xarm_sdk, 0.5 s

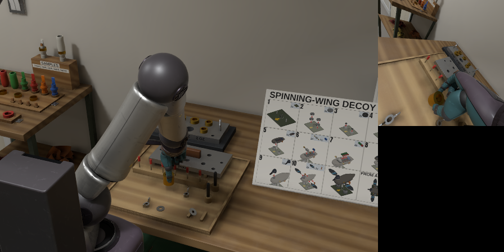R 448 -33 69, 0 0 -100, 90 43 0, 16, tips 15 23 124, 17 65 126, 7 44 70, -10 40 62, -21 40 56. Base. Camera -688 -551 943, 81 32 -49, 36 -93 -1
arm.set_servo_cartesian([448.2, -32.9, 68.8, 179.8, 0.3, 115.7])
arm.set_gripper_position(143)
arm.move_thumb(15.0, 23.3, 124.4)
arm.move_index(16.8, 65.0, 125.6)
arm.move_middle(6.5, 43.9, 69.9)
arm.move_ring(-10.1, 40.4, 62.0)
arm.move_little(-20.8, 39.5, 56.0)
base.move(0.0, 0.0, 0.0)

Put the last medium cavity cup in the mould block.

arm.set_servo_cartesian([581.5, -7.6, 128.6, 179.5, 0.1, 118.5])
arm.set_gripper_position(10)
arm.move_thumb(17.2, 46.3, 118.4)
arm.move_index(19.1, 43.5, 117.8)
arm.move_middle(6.6, 43.9, 63.9)
arm.move_ring(-10.0, 41.5, 56.4)
arm.move_little(-21.3, 40.8, 51.9)
base.move(0.0, 0.1, 0.0)
